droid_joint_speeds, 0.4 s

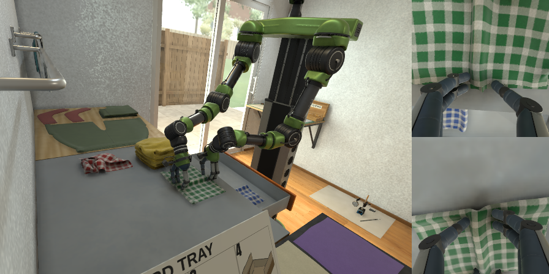R joints -14 38 43 39 -71 100, 665 -3 837, 0 -1 -100, -10 -99 1, 38, tips 0 -27 145, 12 28 146, -12 28 146. L joints -18 9 88 38 -83 101, 514 9 838, 9 -1 -100, -10 -100 0, 38, tips 0 28 146, 12 -26 146, -12 -28 146. Torso joints 678. Base. Camera 1165 635 1382, -65 -67 -36, -74 66 12

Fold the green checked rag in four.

[0.02, -0.03, 0.05, 0.00, -0.03, 0.00, 0.80, 0.000, 0.014, 0.000, 0.000, -0.010, 0.002, 0.000, -0.008, 0.002, -0.03, 0.01, -0.01, -0.01, 0.02, 0.02, 0.80, 0.000, -0.013, 0.000, 0.000, 0.014, 0.000, 0.000, 0.010, 0.000, 0.000, 0.000, 0.000, 0.000]
